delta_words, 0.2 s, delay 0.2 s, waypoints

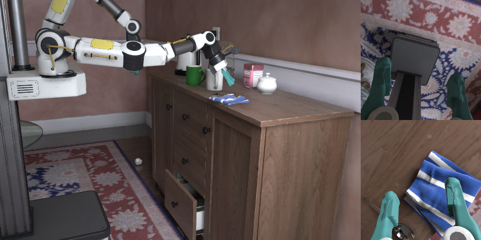R 207 228 1379, 55 83 -10, -18 1 -98, 60. L -206 214 1550, 0 100 0, 39 0 -92, 72. Camera 1109, 0 28 96, 100 -1 0

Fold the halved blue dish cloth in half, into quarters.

R right 4 down 8 away 7 tipaway 1 ccw 10 tipright 3 close 33 L right 0 tipaway 0
